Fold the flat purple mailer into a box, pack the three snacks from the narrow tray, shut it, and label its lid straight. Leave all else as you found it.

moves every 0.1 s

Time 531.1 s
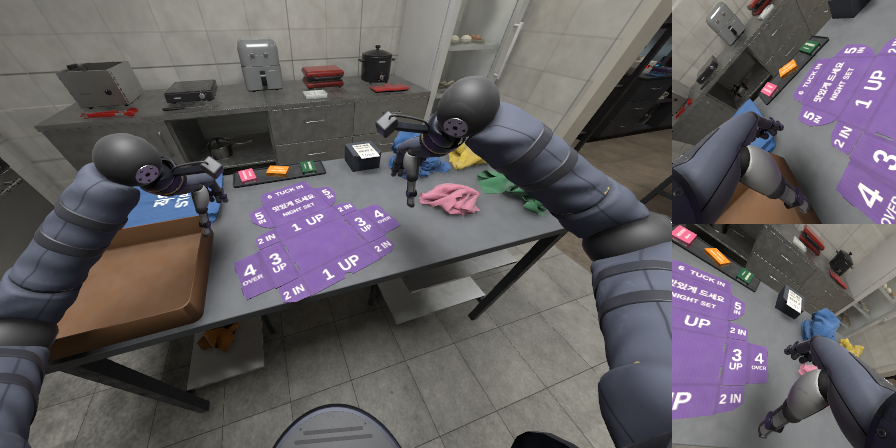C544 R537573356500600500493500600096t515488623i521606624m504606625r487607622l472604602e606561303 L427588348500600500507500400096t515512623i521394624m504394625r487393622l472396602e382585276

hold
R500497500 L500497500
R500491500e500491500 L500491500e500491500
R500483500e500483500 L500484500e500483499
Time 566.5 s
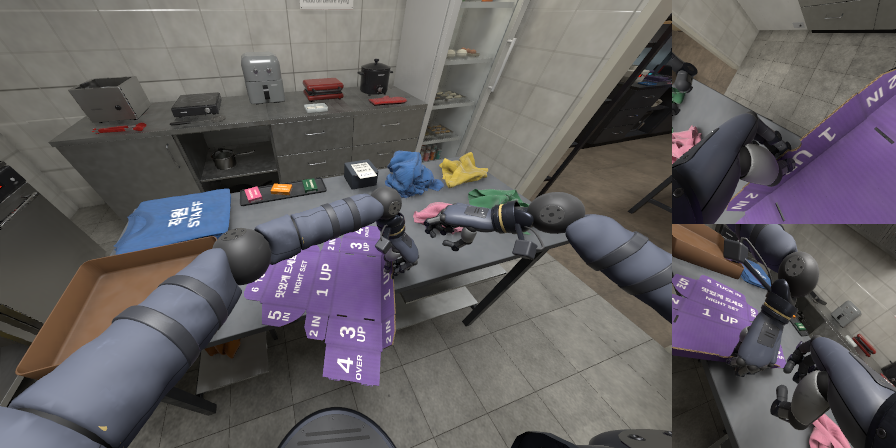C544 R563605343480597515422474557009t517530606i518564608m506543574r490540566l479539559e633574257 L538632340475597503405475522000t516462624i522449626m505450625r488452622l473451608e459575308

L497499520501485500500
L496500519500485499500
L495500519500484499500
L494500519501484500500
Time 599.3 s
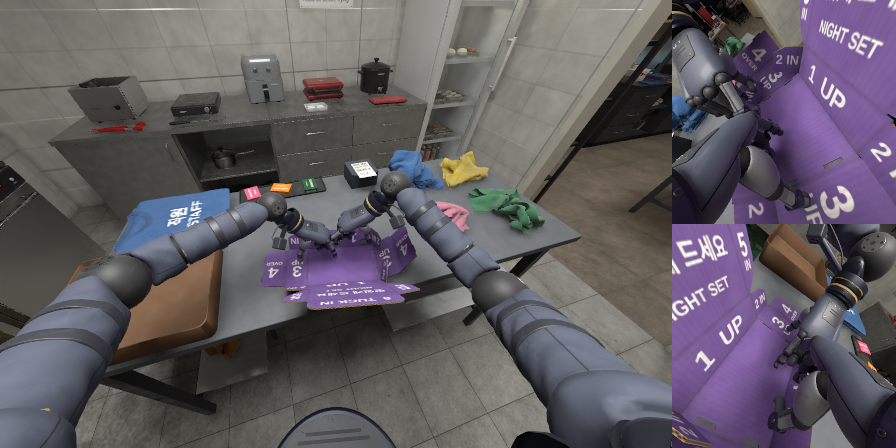C544 R509630358501600499400501491029t516516607i516578607m506544574r490540566l479539560e578599302 L484636355500600500401500485063t517507624i517402626m506456574r490460566l479461559e407582298

R492539500i500501501 L458474482501494498500t497497501i500501500
R496532499 L455479479501495498500i499500500e456488473
R500529500 L457483479500496498500t499500500i498499499e460487472
R503530501 L459484479500497498500
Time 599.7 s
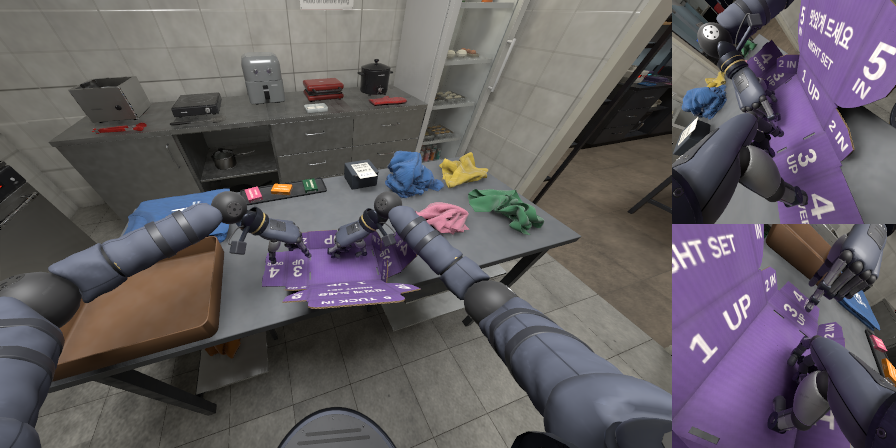C544 R508644359501600500400501491029t516516607i516578607m506544574r490540566l479539560e575604301 L465627347504600501403504478060t515505624i516404627m506456574r490460566l479461559e389578287

R504529501 L459485478500497498500
R505528499 L460487475500497498500
Rt499498501 L464493473499497497500
R503527500497499499500i500498502 L475503468499497497500
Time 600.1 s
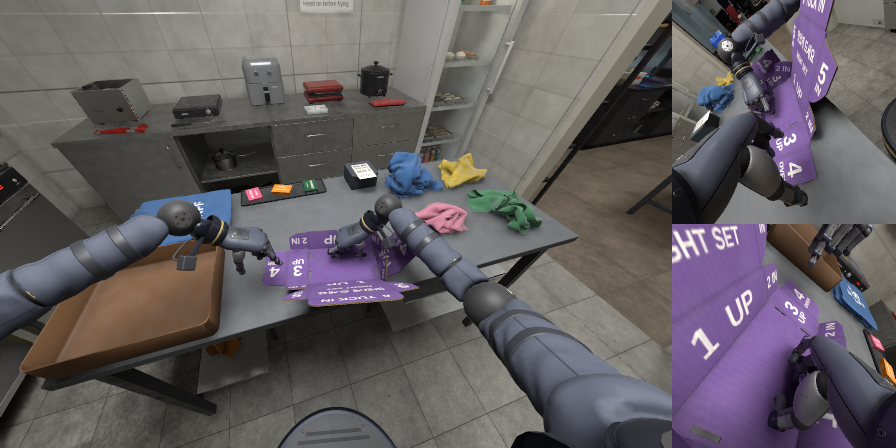C543 R509645361500600502400500491028t516518606i516579606m506544574r490540566l479539560e575605302 L449621335507600503404508473059t515505625i515406627m506456574r490460566l479461559e374574272

Rt500497501 L487511462499497498500
L497517463499498498500
Rt499496502i500498503 L504522471500499497500
L510526486500499497500e498503491
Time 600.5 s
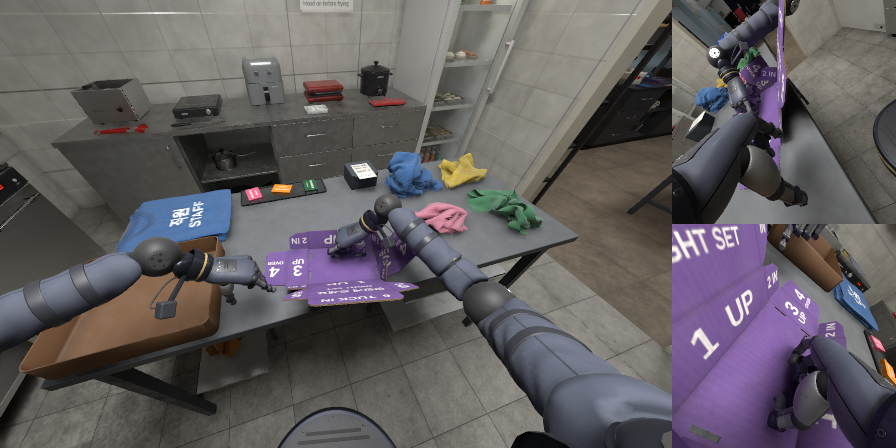C543 R508645361500600502400501491029t516517606i516579606m506544574r490540566l479539560e575605302 L449629318511599504405512470059t515505625i515406627m506456574r490460566l479461559e367572257

Rt499496502i500498503 L514525498
Rt499496502 L511516503499500499500
L504507504
Ri499498503
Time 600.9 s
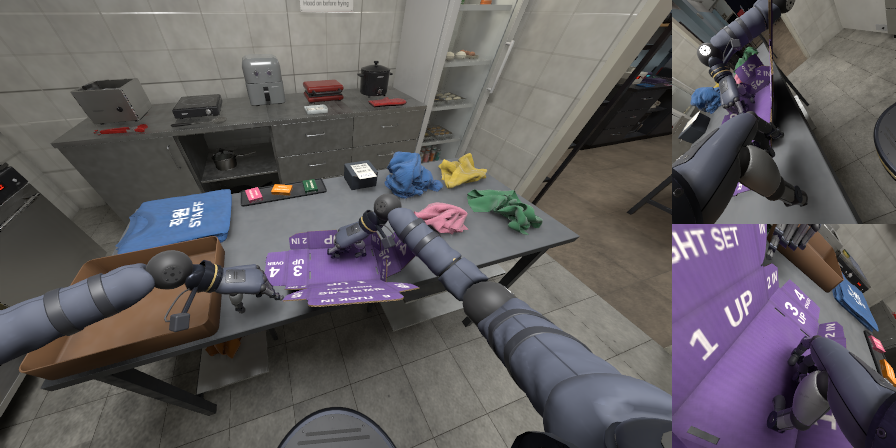C543 R508645361501600502400501491029t517517607i516578607m506544574r490540566l479539560e575605302 L452634317512599504405513470059t515505625i515406627m506456574r490460566l479461559e368575257

hold
Rt498496501
Ri499499503
Ri499500503 L500502506
L500503508
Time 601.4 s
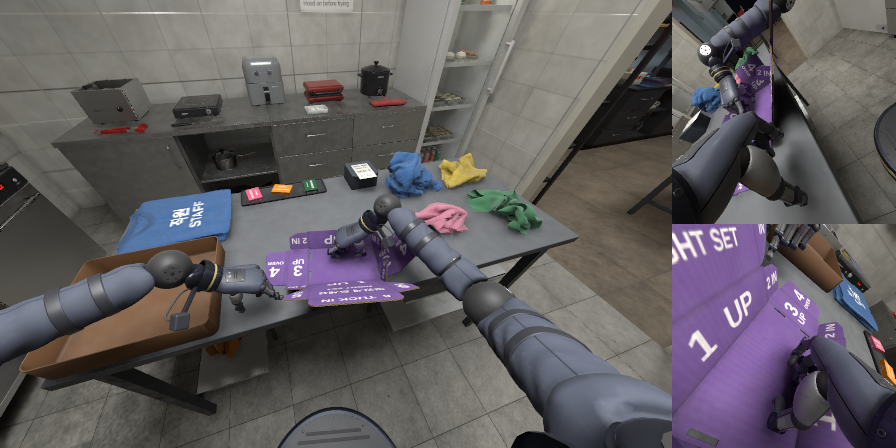C543 R508645361500600502400501491029t516516607i516577607m506544574r490540566l479539560e575605302 L452634318512599504405513470059t515505625i515406627m506456574r490460566l479461559e368575258

L501504509
Ri499501503
hold
Rt497497502i499502504
R506528500
L501502505
L507506512
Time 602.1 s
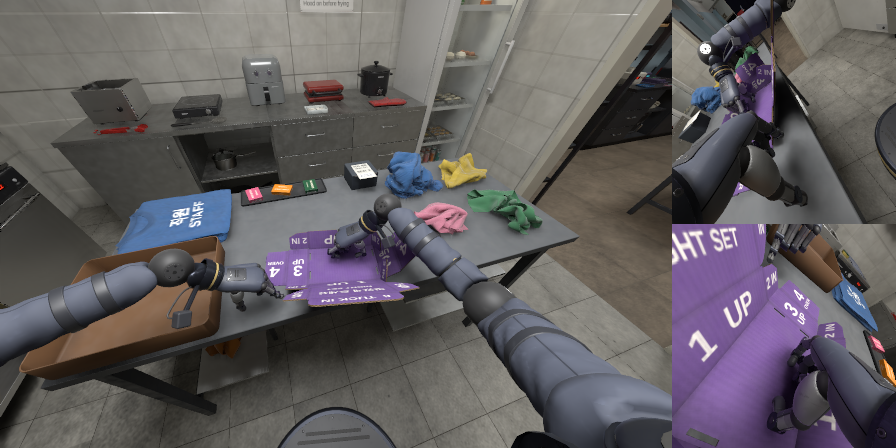C543 R508645361500600502400500491029t516516607i516577607m506544574r490540566l479539560e575605302 L452634319512599504405513470059t515505625i515406627m506456574r490460566l479461559e368575258

Ri499503503 L513511520
L510509525499501500500
L502504528
L499502529500500500500i500494498
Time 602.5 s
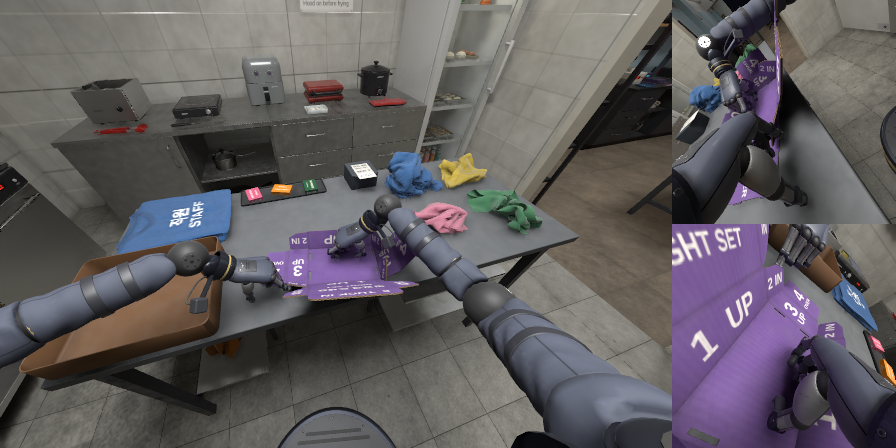C543 R508645361500600502400500491029t516516607i516577607m506544574r490540566l479539560e575605302 L455637327513599504405513471058t515505625i515407627m506456574r490460566l479461559e372579266

Ri499503503 L501501528i499493497
L505501528500501500500i499493497
Ri499504504 L508501528500502500500i499493496
L512500525499504500500i499492495
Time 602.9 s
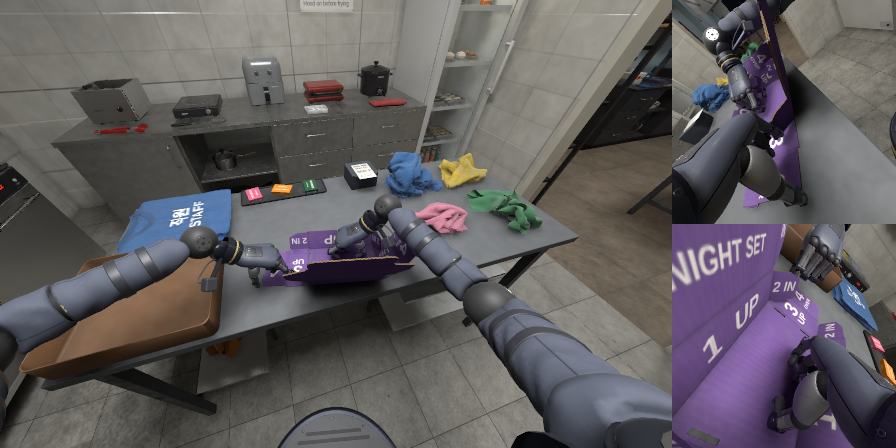C543 R508645361500600502400500491029t516516607i516577607m506544574r490540566l479539560e575605302 L457636338513599504405514473060t515505625i515403626m506456574r490460566l479461559e377582273

L516498520499506500500i500491495e515501522
L520496514500507501500i500492496
L522496508500507501500
Ri499505504 L524499503499506500500i500498500
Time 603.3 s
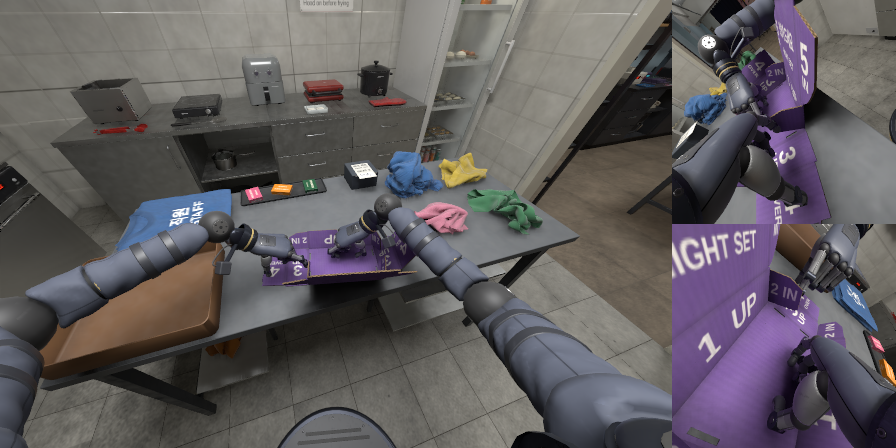C543 R508644361500600502400500491029t516516607i516577607m506544574r490540566l479539560e575605302 L465633342513599503402513483064t515505625i515396622m506456574r490460566l479461559e384582282

L524502500499505500500i500500501
L522506497499503500500i500501502
L519509494i500502502
L515511493i500502502
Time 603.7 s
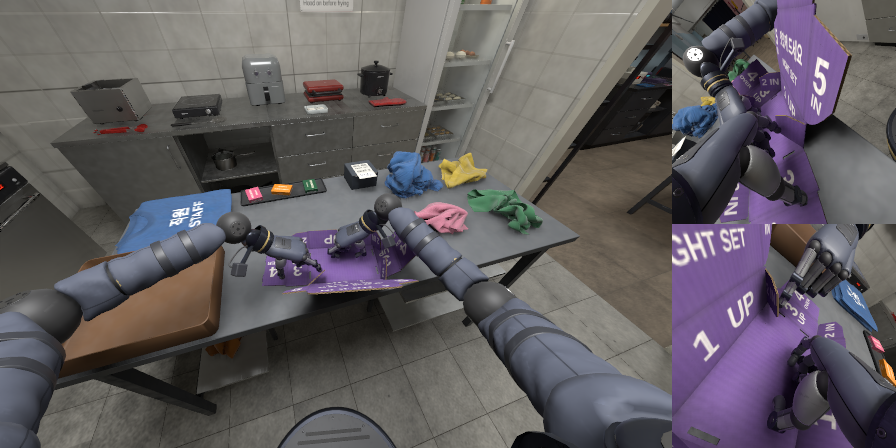C543 R508644361500600502400500491029t516517607i516578607m506544574r490540566l479539560e575605302 L475634339513599502402513487063t515505625i515397624m506456574r490460566l479461559e388584285

L511510494i500503502
Rt497496501 L501499501
Rt496496501i499505504 L491486510i500503501
L486477514e493485500
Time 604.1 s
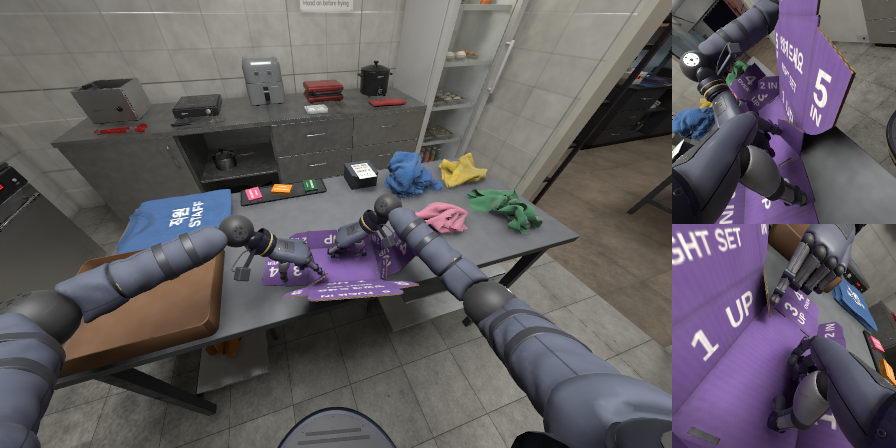C543 R508644361500600502400500491029t516517607i516578607m506544574r490540566l479539560e575605302 L475632338513599502402513487061t515505625i515400626m506456574r490460566l479461559e387583285

Rt496495501 L486472512e492483500
L486473514500497500500e492485499
L485478519499493501500
Ri499505504 L484490528498488501500
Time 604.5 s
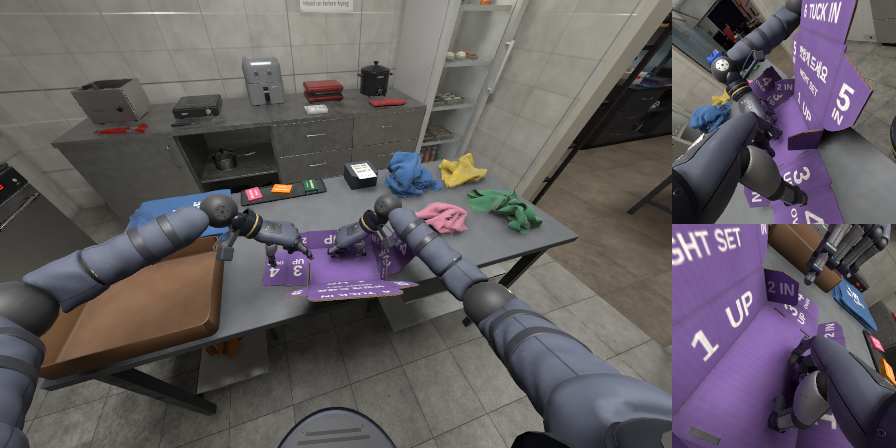C543 R508644361500600502400500491029t516517607i516578607m506544574r490540566l479539560e575605302 L469620342512599503402513482061t515505625i515402626m506456574r490460566l479461559e384577285

L483503536499483501500
Ri499506504 L482509539499482502500
Rt497494501 L482510539498482502500
L483511539499481502500
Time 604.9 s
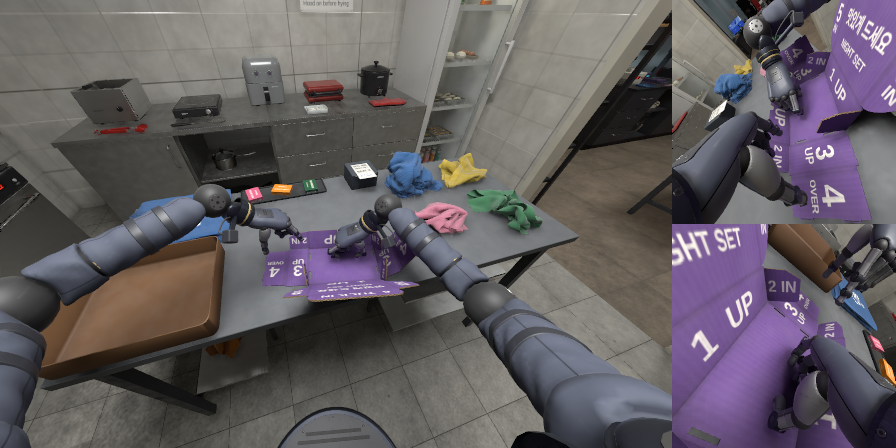C543 R508644361500600502400500491029t516517607i516578607m506544574r490540566l479539560e575605302 L461621357509599504410510457061t515505625i515402626m506456574r490460566l479461559e385576286

L483513539499482502500e506497507
L486521533499486502500e507500507
L491532524500490502500
L495535511500495501500
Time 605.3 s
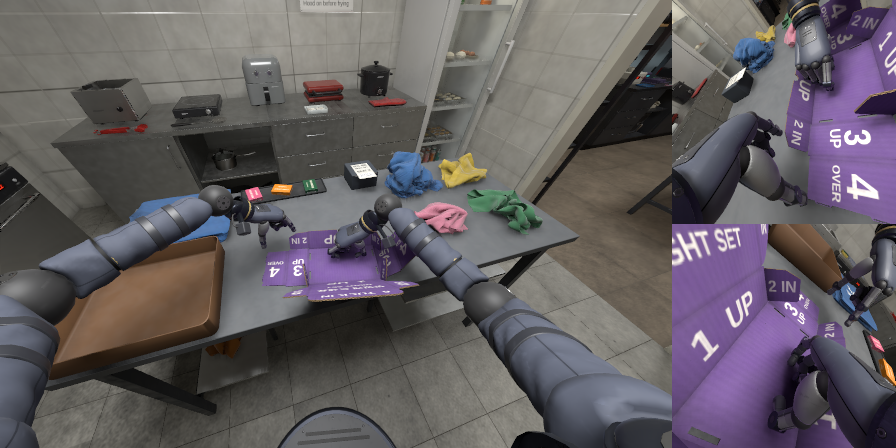C543 R508644361500600502400500491029t516517607i516578607m506544574r490540566l479539560e575605302 L454629369506600505422507438061t515505625i515402626m506456574r490460566l479461559e388577289

Rt497493501 L498529500
L500518489
L501507481
L504502479i501500500
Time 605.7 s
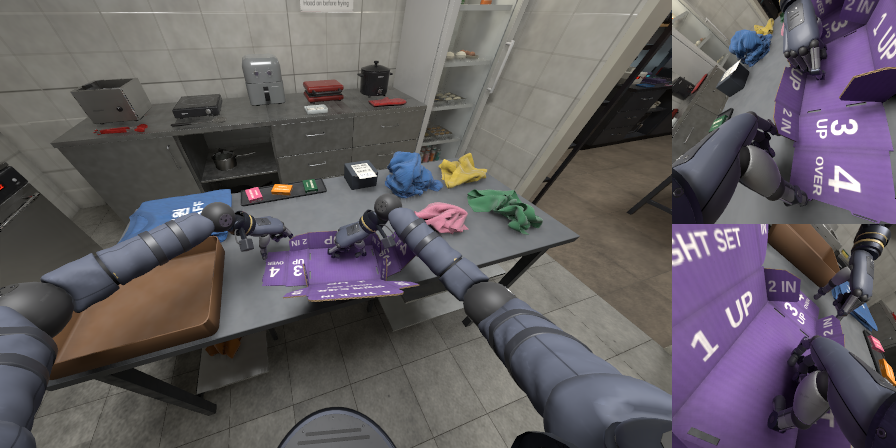C543 R508644361500600502400500491029t516517607i516578607m506544574r490540566l479539560e575605302 L454636363506600505423508437061t515505625i514401626m506456574r490460566l479461559e386580285

L509501480499500500500
Rl499500500 L514501482
Ri499507504 L518500486i501501500
Rt497493501 L522498494e504497506
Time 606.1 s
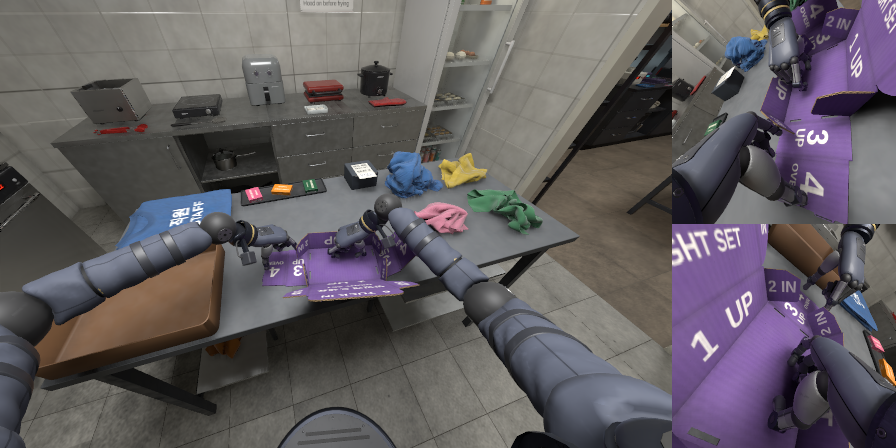C543 R508644361500600502400500491029t516517607i516577607m506544574r490540566l478539560e575605302 L459635354506600505423508437061t515505625i515402626m506456574r490460566l479461559e383580282

L525497502
Rl501500500 L525498509i501499499
L525500513
Rt497492501 L523504517
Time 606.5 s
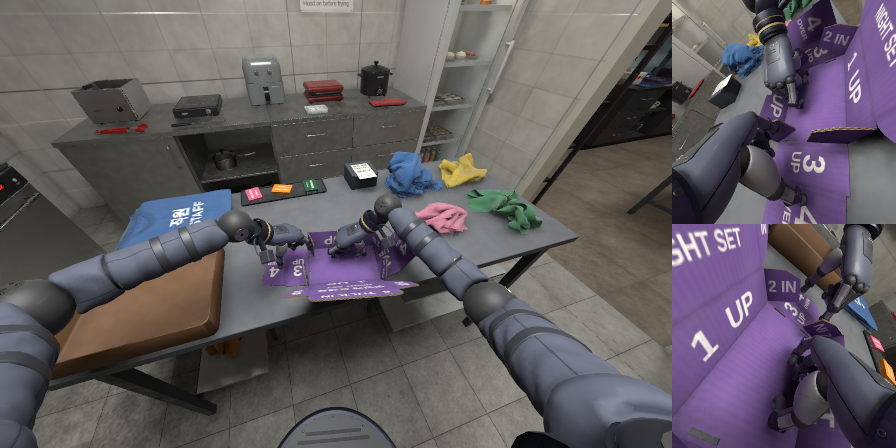C543 R508644361500600502400500491029t516517607i516578607m506544574r490540566l479539560e575605302 L470633354505600505423507437060t515505625i515404625m506456574r490460566l479461559e388580288

Rt497492500 L520508520
L515511520i500497500
Ri499508504 L511511519
L506509514
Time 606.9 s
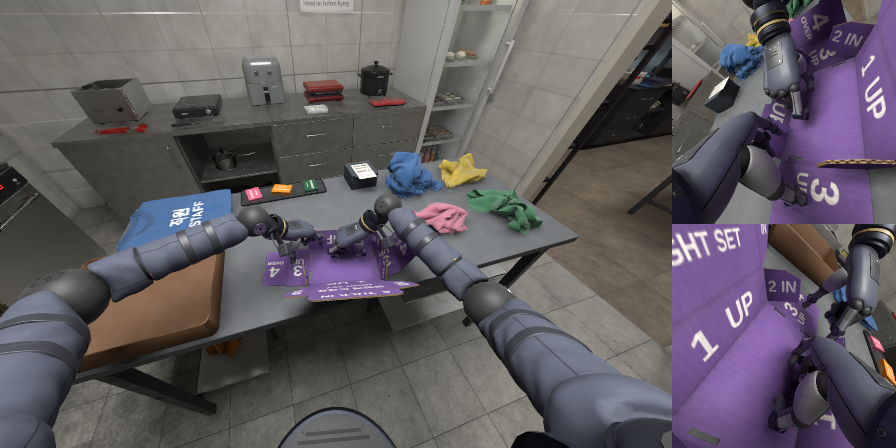C543 R508644361500600502400500491029t516517607i516577608m506544574r490540566l479539560e575605302 L477635361506600505423507437061t515505625i516402625m506456574r490460566l479461559e396582293

Li500498500
hold
Rt497491500
hold
hold
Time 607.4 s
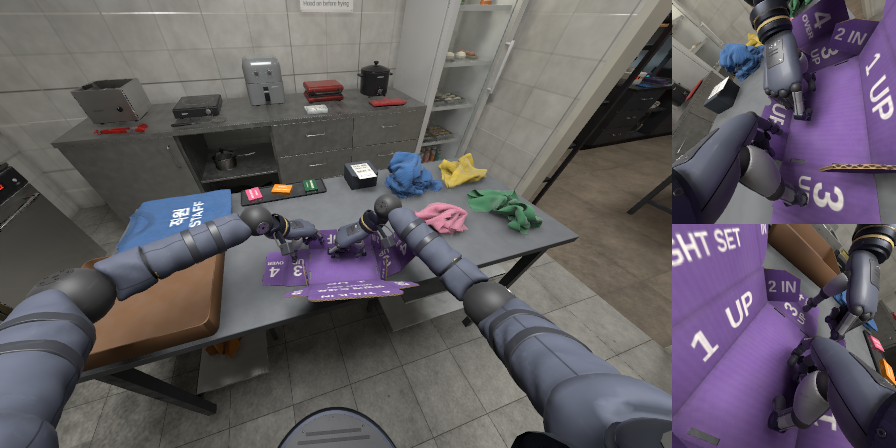C543 R508644361500600502400500491029t516517607i516577608m506544574r490540566l479539560e575605302 L477636362506600505422508437061t515505625i516401625m506456574r490460566l479461559e397582294

Rt497491499i499508503 L500505505i499500500
hold
L500505505
Ri499509503
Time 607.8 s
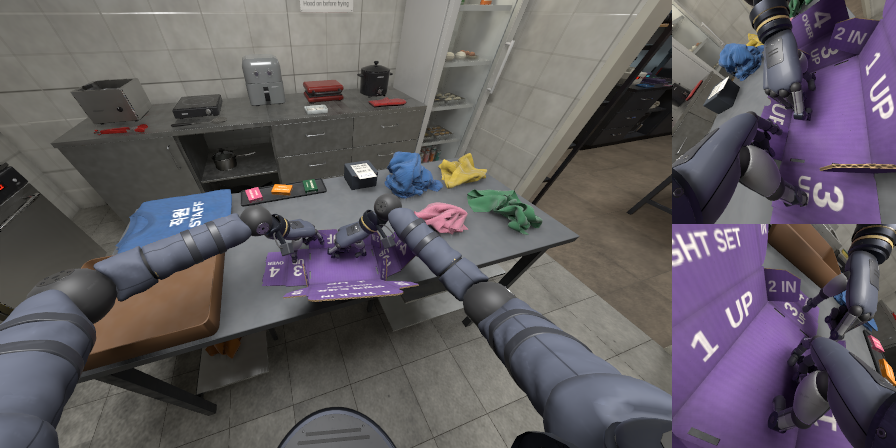C543 R508644361500600502400501491029t516517607i516578607m506544574r490540566l479539560e575605302 L477636362506600505422508437062t515505625i515400625m506456574r490460566l479461559e397582294

hold
hold
L495496499t500494500i500507500
L490486493t500490498i500512496
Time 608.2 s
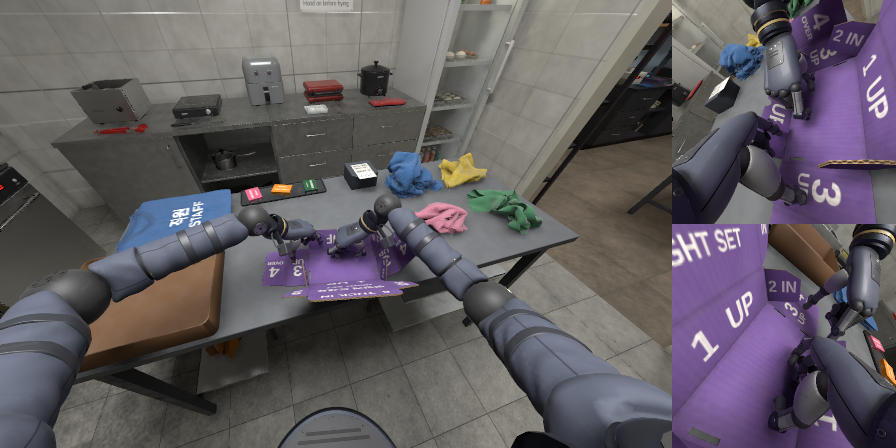C543 R508644361500600502400501491029t516517607i516578607m506544574r490540566l479539560e575605302 L476634360506600505423508437056t515502625i515405626m506456574r490460566l479461559e395582293

Rt497490499 L489479493t500489495i500511495
L490476496t500490489i500511486
L491472500t501489484i501510485e488481497
Rt498491498 L491473503499501500500t501491493i500503498e491481499
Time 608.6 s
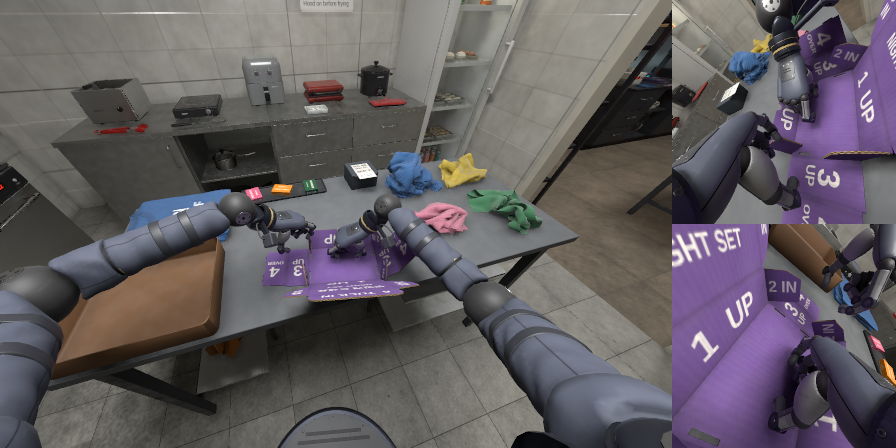C543 R508644361500600502400501491030t515516607i516578607m506544574r490540566l479539560e575605302 L471621356506600506422508437033t516487612i516421611m506456574r490460566l479461559e389576290

L487488505499508500500t500491498i501508496m500500498r500500498l500500499e493491497
Rt498492498 L483505506499515501500t499500499i500500499m500501500r499500500l500500501e495501495
L481512506499517501500t500495497i501507495m500500499r500500499l500500499
L480514506499518500500t500490495i501509496m500500497r500500497l500500498
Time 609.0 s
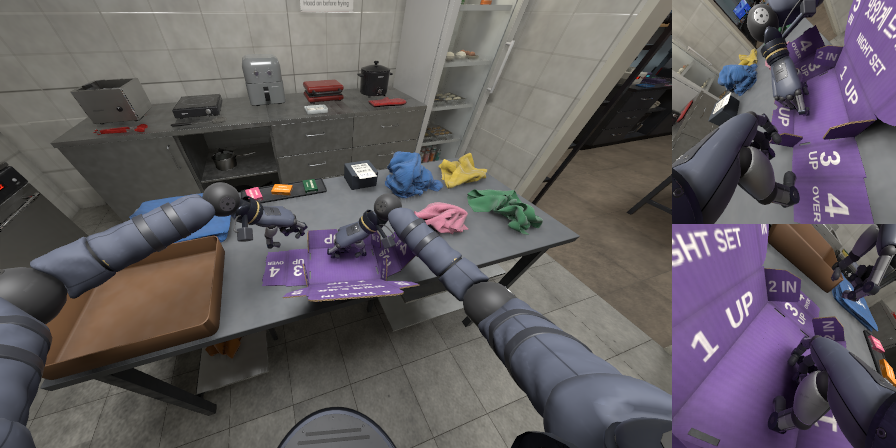C543 R508644361500600502400501491030t515516607i516578607m506544574r490540566l479539560e575605302 L464621356506600504411507455026t516482610i516425610m506457573r490460565l479461559e387574288

Rt499492499i499508504 L477518505499518500500t501485496i502514496m500500497l501500497
L474524504499516500500t500504497i499495498m500500502r500500501l500500501
L472533504499510500500t500510499i499490500r500500502l500500502
L473540504499505500500
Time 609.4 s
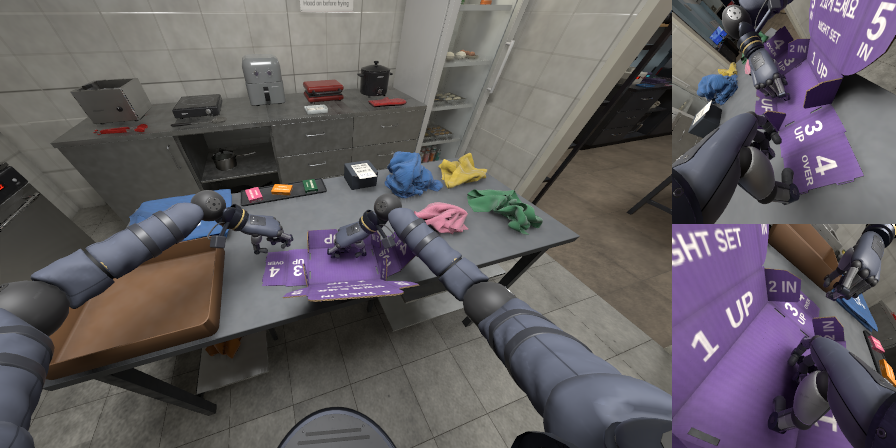C543 R508644361500600502400500491030t516516607i516578607m506544574r490540566l479539560e575605302 L452632356507600502404507473026t516481607i516424607m506457574r490460565l478461559e386579286

L482538504t500505500r500500501l500500501
L493532504r500500501
Rt499492499 L500520504
hold
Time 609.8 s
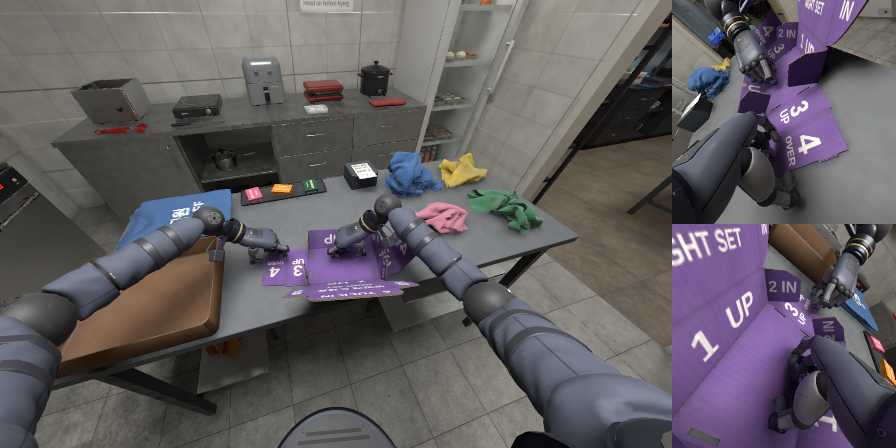C543 R508644361500600502400500491030t516516607i516578607m506544574r490540566l479539560e575605302 L449642356507600502404508474029t516484607i516423608m506456574r490460566l478461559e387584284

hold
hold
Rt500492499 L500511505e501499501
L501517505
L505513505
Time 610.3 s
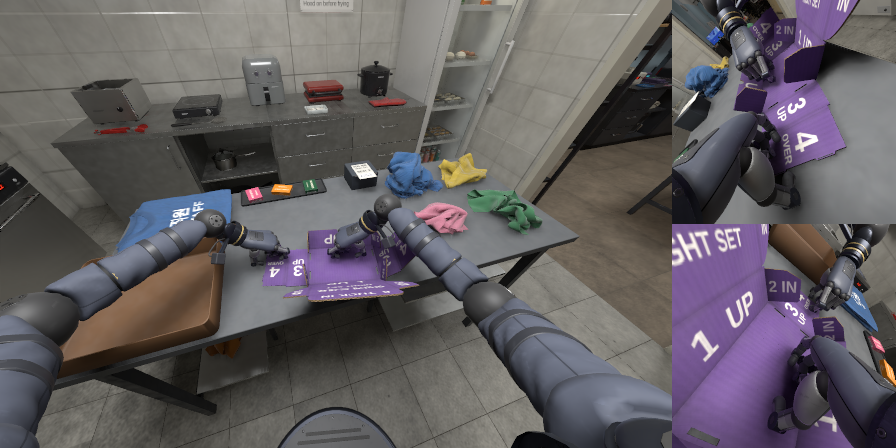C543 R508645361500600502400500491030t516516607i516578607m506544574r490540566l479539560e575605302 L449645356507600502404508474029t516484607i516423608m506456574r490460566l478461559e387585284

L507507504
L510507504
L510507505
L508507504
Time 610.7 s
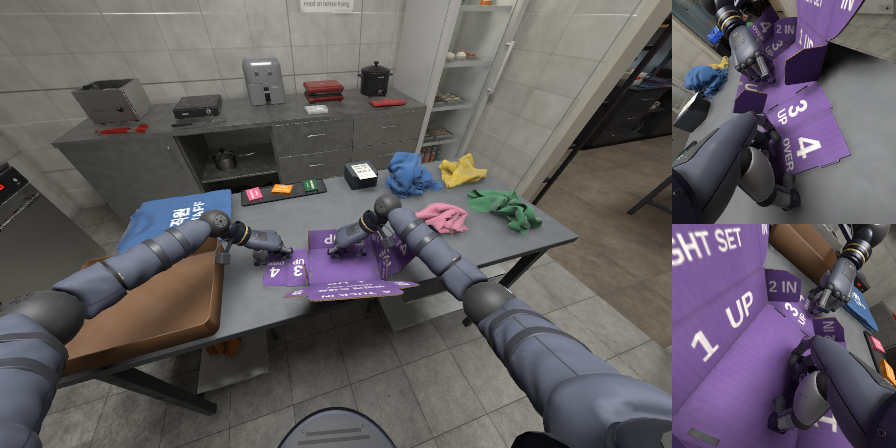C543 R508645361500600502400501491030t516516607i516578607m506544574r490540566l479539560e575605302 L451644357506600503404507474031t516486607i516423608m506456574r490460566l478461559e389585285

Rt500492499i498509505 L507506504
L507503504
L507500504t501497499
L508496504t501496499
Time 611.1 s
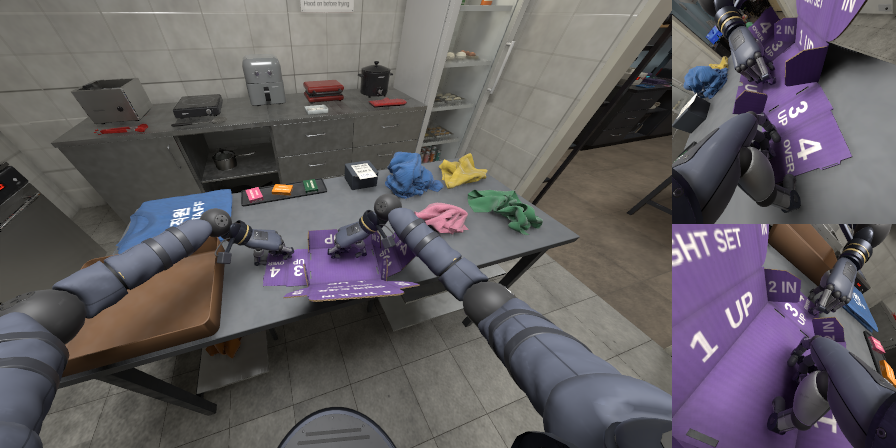C543 R508645361500600502400500490030t516515607i516577607m506544574r490540566l479539560e575605302 L452644356506600502404507474032t515487608i516423608m506456574r490460566l478461559e389584285

L509492504
Ri498510504 L511490505t501495498
Ri498511504 L513489505t502494497
L515489505
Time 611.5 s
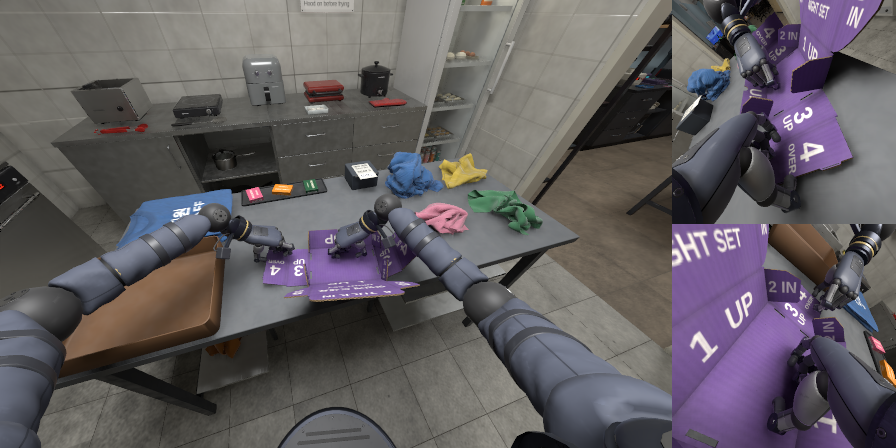C543 R509645361500600502400501490030t516515607i516577607m506544574r490540566l479539560e576605302 L453639357506600502404507474033t516487609i516423608m506456574r490460566l478461559e389583286

L518490505t501493496
L521491505t501492496
Ri498512504 L521492505t501492495
L511494504t501492496
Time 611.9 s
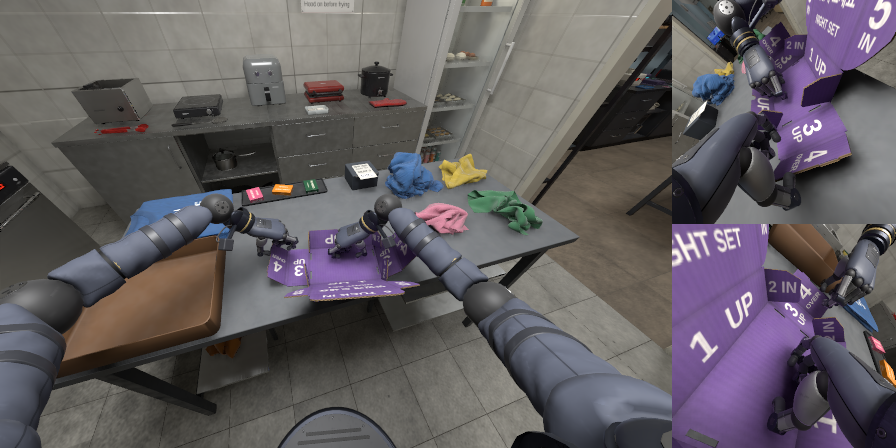C543 R509645361500600502400501491030t516515607i516577607m506544574r490540566l479539560e576605303 L457632357506600503404507474029t516483606i516423608m506456574r490460566l478461559e389580288

L497498503t500495497
Ri498512504 L485505503t500499499
L480511503t499505502
R505528500 L483520503t499506503e495502494
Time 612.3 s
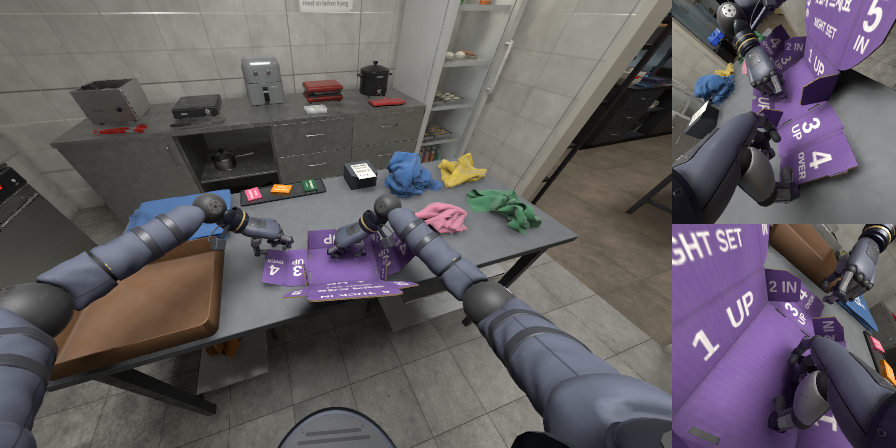C543 R508645361500600502400500490029t516517607i516579607m506544574r490540566l479539560e575605302 L452633356507600502404507474024t517478605i516423608m506456574r490460566l478461559e386581285

Ri498510504 L490525504
L497527505t500503501
Rt501491499 L502527504
L509518505
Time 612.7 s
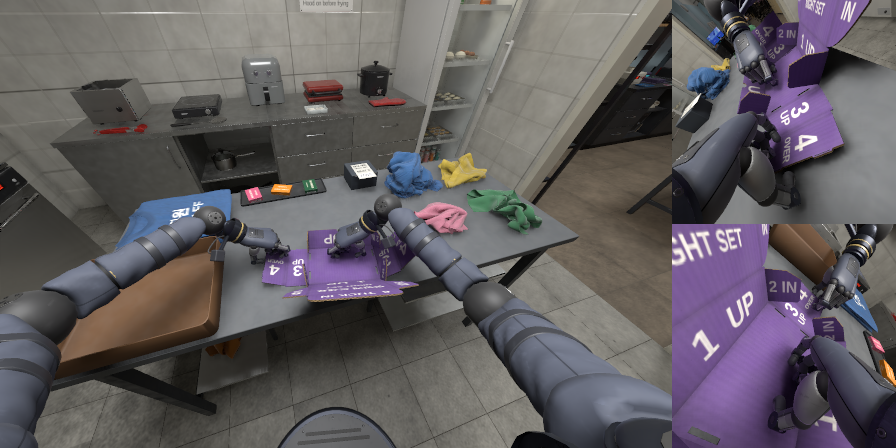C543 R508645361500600502400500490030t516517607i516578607m506544574r490540566l479539560e575605302 L450643356507600502404507474029t516484607i516423608m506456574r490460566l478461559e387584284

L516505506
L517488506
L516472505
R505528500 L517467506
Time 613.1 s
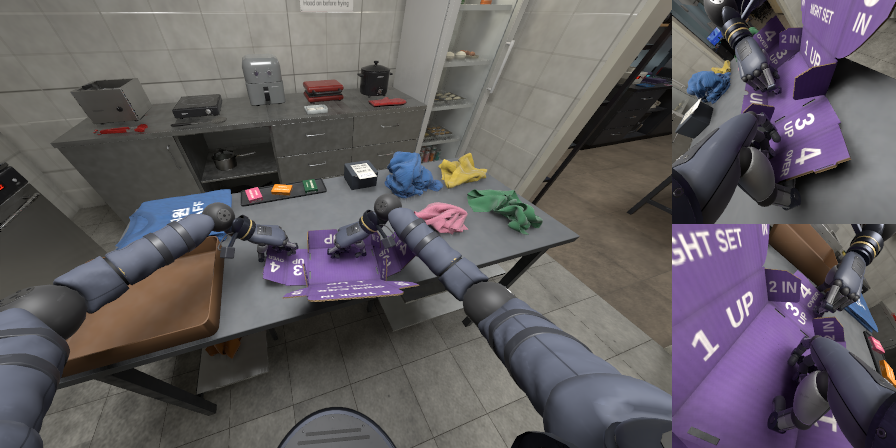C543 R508645361500600502400500490030t516516607i516578607m506544574r490540566l479539560e575605302 L457637356507600502404507474030t516484607i516423608m506456574r490460566l478461559e389582287

Ri498510505 L520469506e503484511
L525472507
L529475507
L534481508
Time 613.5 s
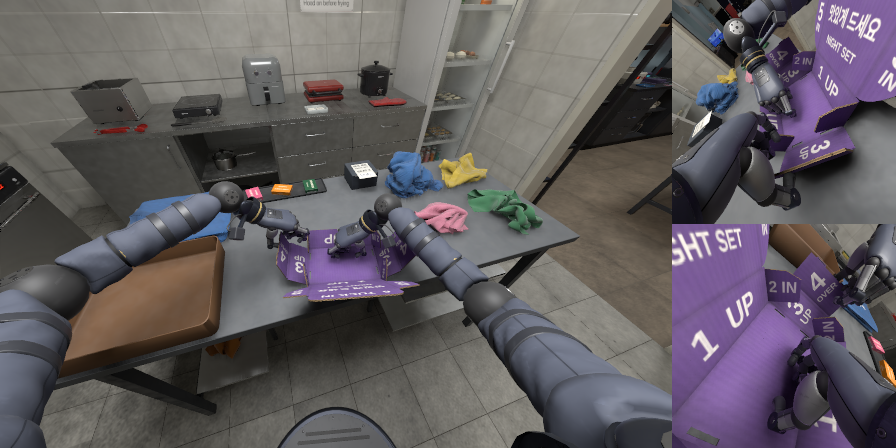C543 R508644361500600502400500490030t516516607i516578607m506544574r490540566l479539560e575605302 L467623357507600502404507474030t516485607i516423608m506456574r490460566l478461559e392576292

L536486508t500499499
L538492508
L540498508t499499499
L540504508e525497516
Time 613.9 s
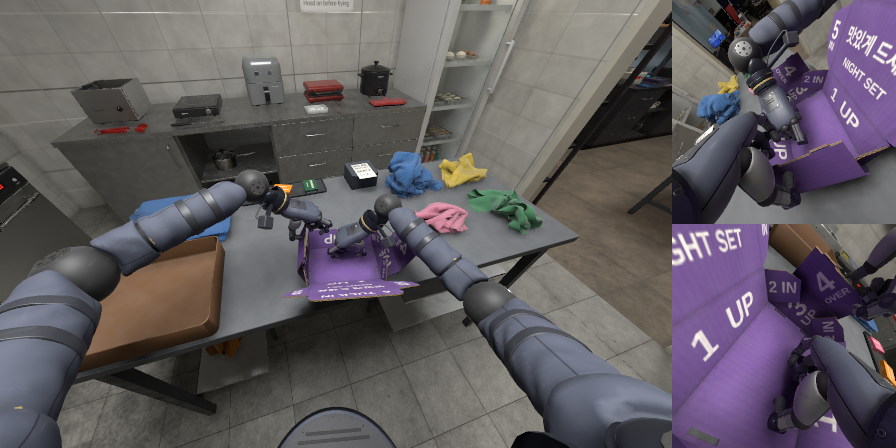C543 R508644361500600502400500490030t516516607i516578607m506544574r490540566l479539560e575605302 L484618359507600502404507474029t516484607i516423608m506456574r490460566l478461559e401575300

L534507508
Ri498511504 L506499506
L477489503
L463482502
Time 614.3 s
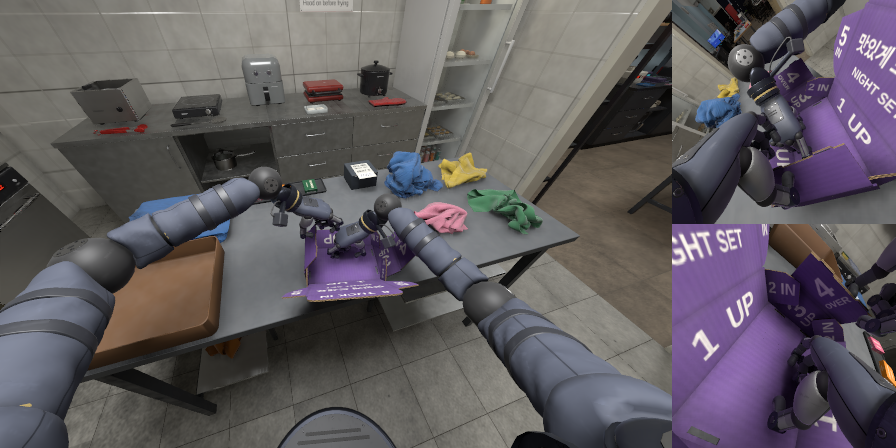C543 R508644361500600502400500490030t516516607i516578608m506544574r490540566l479539560e574605302 L487615359507600502404507474029t515483607i516423608m506456574r490460566l478461559e403573301

L466481502
L481489503t501501500
L495498504
hold
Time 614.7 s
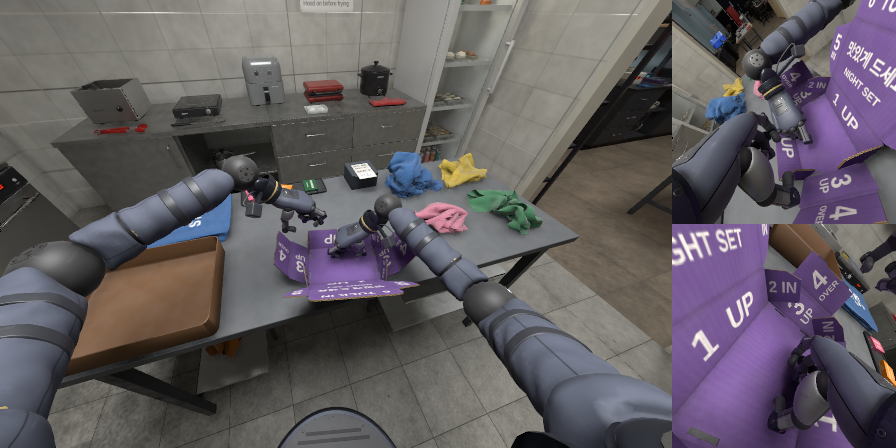C543 R508644361500600502400500490030t516516607i516578607m506544574r490540566l479539560e575605302 L478609358507600502404508474029t516484607i516423608m506456574r490460566l478461559e397571298

hold
R504520501t501498499i500501503 L495502493498503508500
R503511501t501503499i501496501 L489501479497506515500
R501502501t501504499i501495500 L488499473497507517500e494479500
